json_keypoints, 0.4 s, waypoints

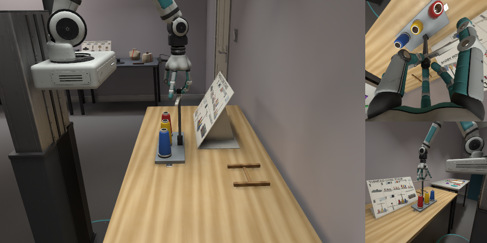R 432 135 275, 0 0 -100, 100 -3 0, 23, tips 0 -19 146, 91 -29 145, 12 16 146, -13 15 146, -100 -32 140. Base. Camera 420 -960 589, 2 92 -39, 100 -3 -2
{"arm": {"points": [431.6, 134.3, 395.0, 410.5, 135.2, 275.0, 453.8, 134.0, 275.1], "thumb": [0.0, -19.5, 145.7], "index": [90.6, -29.4, 144.6], "middle": [11.6, 15.7, 145.8], "ring": [-12.7, 15.4, 145.8], "little": [-99.7, -32.0, 140.2]}, "base": [0.0, 0.0, 0.000]}

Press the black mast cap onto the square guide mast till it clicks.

{"arm": {"points": [432.4, 134.4, 395.1, 399.5, 135.5, 275.2, 464.7, 133.8, 275.0], "thumb": [0.0, -30.3, 146.7], "index": [109.9, -35.7, 132.2], "middle": [17.4, 23.7, 146.3], "ring": [-18.0, 25.5, 146.7], "little": [-111.7, -36.3, 130.0]}, "base": [0.0, 0.6, 0.000]}
